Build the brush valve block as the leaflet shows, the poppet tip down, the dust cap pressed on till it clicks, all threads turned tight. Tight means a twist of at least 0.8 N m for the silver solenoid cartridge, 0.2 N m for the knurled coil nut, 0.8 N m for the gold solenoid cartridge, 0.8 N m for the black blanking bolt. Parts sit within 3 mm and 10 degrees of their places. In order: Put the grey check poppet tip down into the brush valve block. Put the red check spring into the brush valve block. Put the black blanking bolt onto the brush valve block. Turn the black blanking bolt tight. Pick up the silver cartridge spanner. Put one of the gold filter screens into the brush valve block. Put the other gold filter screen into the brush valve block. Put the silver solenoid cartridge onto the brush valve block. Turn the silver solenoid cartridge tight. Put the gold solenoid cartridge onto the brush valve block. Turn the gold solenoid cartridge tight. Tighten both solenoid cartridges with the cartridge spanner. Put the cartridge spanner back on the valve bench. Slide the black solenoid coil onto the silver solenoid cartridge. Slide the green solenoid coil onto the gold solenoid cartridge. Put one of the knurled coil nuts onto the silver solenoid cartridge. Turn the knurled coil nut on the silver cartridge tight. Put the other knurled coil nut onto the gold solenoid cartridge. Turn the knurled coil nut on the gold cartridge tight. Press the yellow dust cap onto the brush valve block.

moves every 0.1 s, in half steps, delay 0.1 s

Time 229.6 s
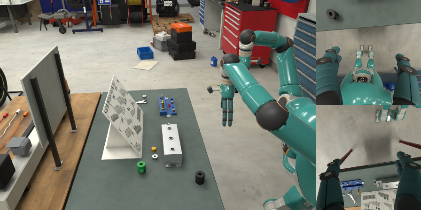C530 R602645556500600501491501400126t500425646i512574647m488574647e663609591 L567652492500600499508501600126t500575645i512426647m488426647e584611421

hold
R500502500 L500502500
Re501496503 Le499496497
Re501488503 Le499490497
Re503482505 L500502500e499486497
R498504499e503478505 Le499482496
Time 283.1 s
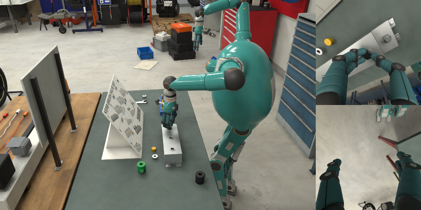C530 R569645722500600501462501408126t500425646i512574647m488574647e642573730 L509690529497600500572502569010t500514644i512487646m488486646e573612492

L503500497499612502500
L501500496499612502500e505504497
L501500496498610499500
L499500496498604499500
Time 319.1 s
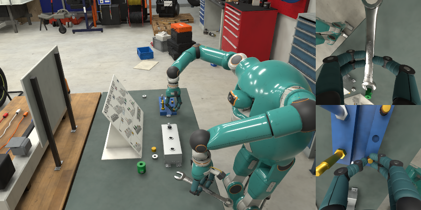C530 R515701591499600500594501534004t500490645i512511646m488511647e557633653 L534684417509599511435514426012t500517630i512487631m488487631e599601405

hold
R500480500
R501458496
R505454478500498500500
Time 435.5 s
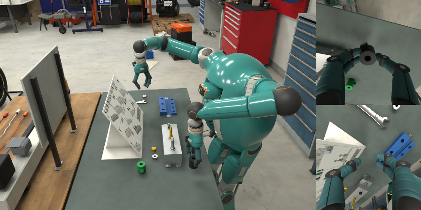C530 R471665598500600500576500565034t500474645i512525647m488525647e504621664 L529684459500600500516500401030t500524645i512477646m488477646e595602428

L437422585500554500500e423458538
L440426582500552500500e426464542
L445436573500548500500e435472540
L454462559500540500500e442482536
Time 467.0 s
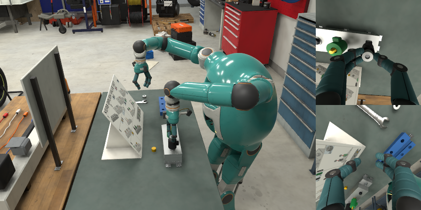C530 R471665598500600500576500565034t500474645i512525647m488525647e504621664 L510676485499600500511500401021t500520646i512482647m488481647e566602438

L501500498500504500500t500490496i500507497m500508497
L500500500500522500500t500487494i500510496m500512495
L500500500500546500500m500511496
L498500499500578500500t500489496i500509497m500510497
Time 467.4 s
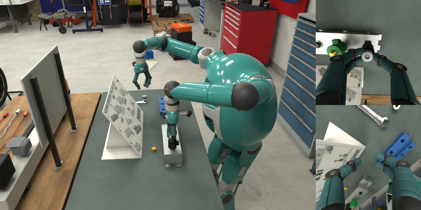C530 R471665598500600500576500565034t500474645i512525647m488525647e504621664 L510677485499600500493500400018t500517645i512483646m488482647e566603437

L498500499500602500500t500492497i500507498m500508497
L500500500500612500500e499508497
L499500502500616500500t500491497m500509497
L499500502499616502500t500489496i500508498
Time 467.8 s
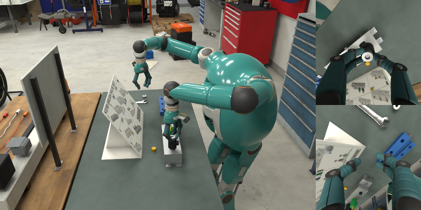C530 R471665598500600500576500565034t500474645i512525647m488525647e504621664 L510677485500600501430501428018t500518645i512483646m488482647e566605437

L500500500499616502500t500487495i500509497m500510497
L502500501500616500500e496506499
L501500503500616500500
L501500503500616500500m500510497
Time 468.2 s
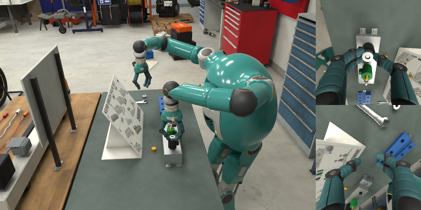C530 R471665598500600500576500565034t500474645i512525647m488525647e504622664 L510677486501600501402500518018t500518645i512484646m488483646e565608436

L502498501500616500500
L502500501500614500500e498506499
L504500501499614502500
L504500501499616502500
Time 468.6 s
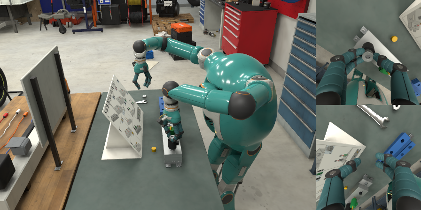C530 R471665598500600500576500565034t500474645i512525647m488525647e504621664 L510677486501600500441500581018t500518645i512484646m488483647e564610436

L504500499500616500500
L504500499500614500500e501506498
L504500499498616499500
L505500497498616499500
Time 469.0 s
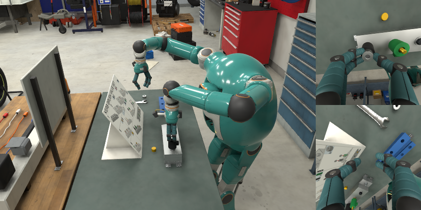C530 R471665598500600500576500565034t500474645i512525647m488525647e504621664 L510677486501600500523500597018t500518645i512484646m488483647e564612435

L503500497500616500500
L503500497500616500500e505504497
L503500497500616500500
L503500497500616500500
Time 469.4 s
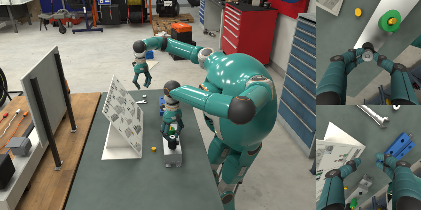C530 R471665598500600500576500565034t500474645i512525647m488525647e504621664 L510677486500600499594501535018t500518645i512483646m488483647e565614435

L501500496500616500500
L501500496500616500500e503504497
L501500496500608500500
L501500496500566500500
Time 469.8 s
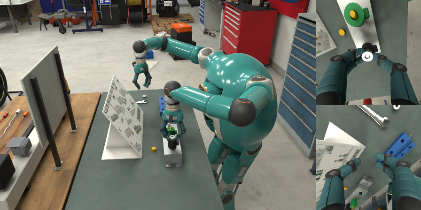C530 R471665598500600500576500565034t500474645i512525647m488525647e504621664 L511677486499600500588500453018t500517645i512483646m488483647e565616434

L501500498500524500500
hold
hold
Lt500491496i500508497m500508497
L501500498498494499500t500497499i500503499m500503499
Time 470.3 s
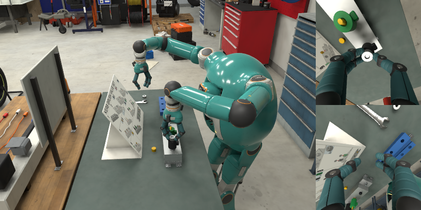C530 R471665598500600500576500565034t500474645i512525647m488525647e504621664 L510677485499600500582501443018t500517645i512483646m488482647e565616434

L501500498498476499500t500501500i500499500m500499500
L501500498500452500500t500502500i500498500m500498500
L500500500500422500500t500503500i500497500m500497500
L500500500500396500500t500504500i500497500m500497500e499488502
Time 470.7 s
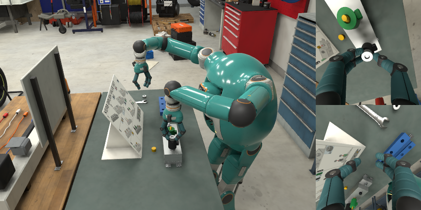C530 R471665598500600500576500565034t500474645i512525647m488525647e504621664 L511677486500600499591500459021t500519645i512481647m488480647e565616434

L500500500500386500500t500503500i500498500
L499500502500384500500i500498500
L499500502500384500500
L499500502500386500500e499488504
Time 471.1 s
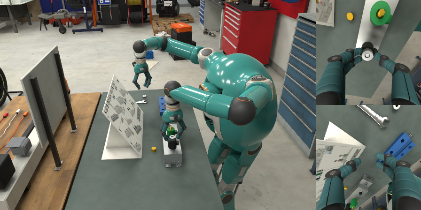C530 R471665598500600500576500565034t500474645i512525647m488525647e504621664 L511677486500600499588500548028t500523645i512478647m488477647e564614435

L499498502500386500500
L497498501500384500500t500501500
L497500501502382501500
L497500501502384501500e501486503
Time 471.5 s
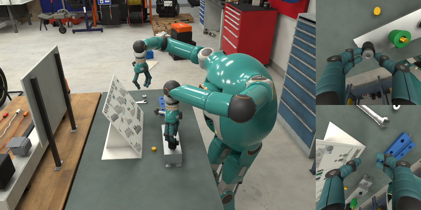C530 R471665598500600500576500565034t500474645i512525647m488525647e504621664 L510677486501600499520501598029t500523645i512477647m488477647e564612435

L498500499500386500500
L498500499500384500500
L499498497500384500500
L499500497501384498500e503488503
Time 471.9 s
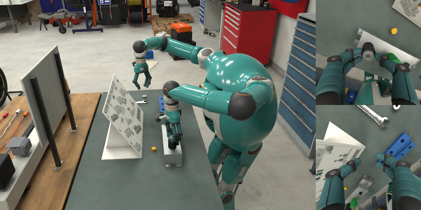C530 R471665598500600500576500565034t500474645i512525647m488525647e504621664 L510677486501600500447500585029t500524645i512477647m488477647e564610435

L499500497500384500500
L498498499500384500500
L501502498501384498500
L501500498500384500500e504486501
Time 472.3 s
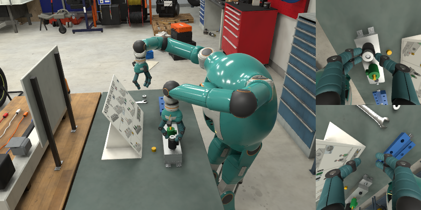C530 R471665598500600500576500565034t500474645i512525647m488525647e504621664 L510677486500600501401500514029t500524645i512477647m488477647e565608436

L501500498500384500500
L503498499500384500500
L503498499500384500500
L502500501500384500500e503484505
